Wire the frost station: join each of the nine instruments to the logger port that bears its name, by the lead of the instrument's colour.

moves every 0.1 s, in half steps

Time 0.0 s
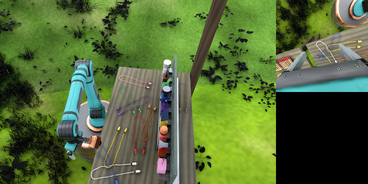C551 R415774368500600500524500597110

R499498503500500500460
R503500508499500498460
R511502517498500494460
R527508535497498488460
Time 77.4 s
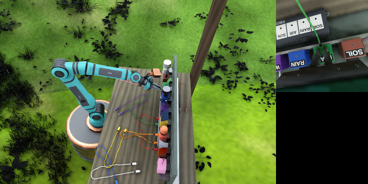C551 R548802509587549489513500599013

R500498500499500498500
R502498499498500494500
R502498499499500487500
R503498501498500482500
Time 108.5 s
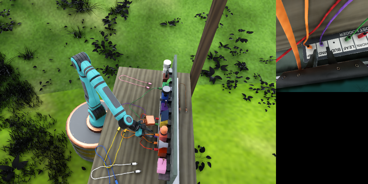C551 R528826420581558490513500599028

R405450525503516524500
R410458538505530523500
R420468546505542518500
R432478550504548514500
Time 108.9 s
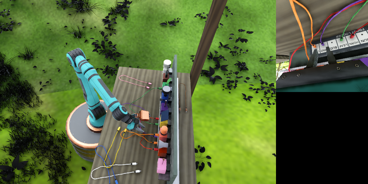C551 R512819425570568481527499596028

R441484549504550510500
R449488547503548508500
R454490546503548505500
R454488546503548505500
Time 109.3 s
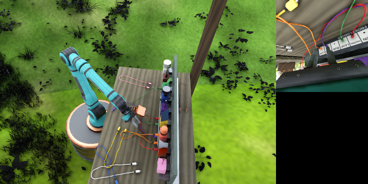C551 R503816434558572463554500584028

R451488546503550505500
R447488548504552507500
R445486552506556506500
R441488556506560506500
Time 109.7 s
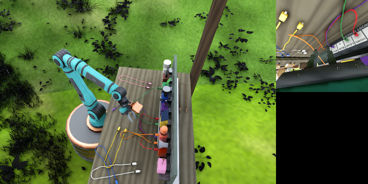C551 R494815443542575449577500564028

R436488560505566504500
R433492562504568502500
R432498565500570500500
R432504565496568500500
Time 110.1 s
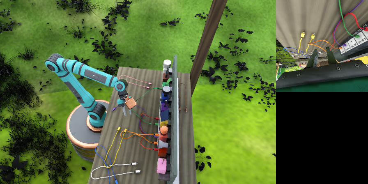C551 R483813453519577439596499529028

R433512566493568500500
R432516565491568501500
R433518566489570502500
R433518566489570505500
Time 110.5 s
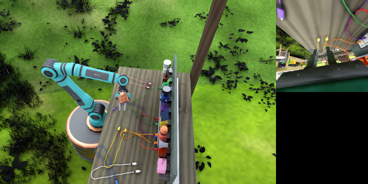C551 R471815465493573432599499488028

R434518568490570506500
R433518569491568508500
R434520568491568508500
R439528560490562511500
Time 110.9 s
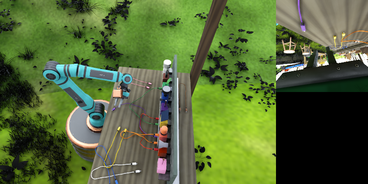C551 R460818476464567435587498450028

R448538552490554511500
R461548539491540513500
R475552528491526513500
R485548514493514512500
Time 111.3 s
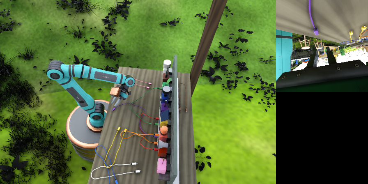C551 R453825484444560443571498429028

R494536506496506509500
R497520502499502506500
hold
hold
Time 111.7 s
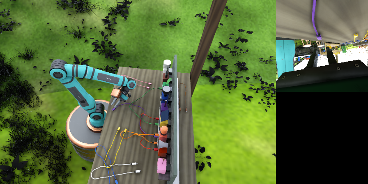C551 R452830484440556443569500427028

hold
hold
hold
R497500499
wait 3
R498506501
R498514501500498500500
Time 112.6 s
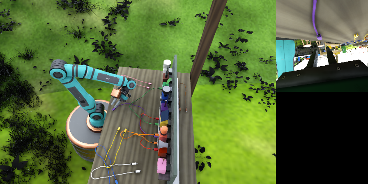C551 R452831484440557443569500427028

R498530501500496500500
R498540501501496497500
R500544500501496497500
R500540500
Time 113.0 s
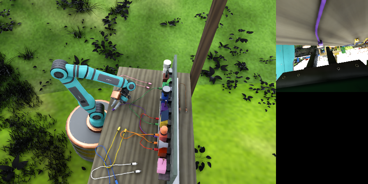C551 R452837484442557442570500429028

R498532501
R499522503
hold
R498504501
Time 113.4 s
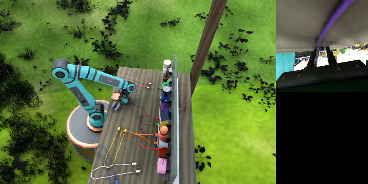C551 R452842485442557442571499429028

hold
hold
hold
R498498501500500500472
hold
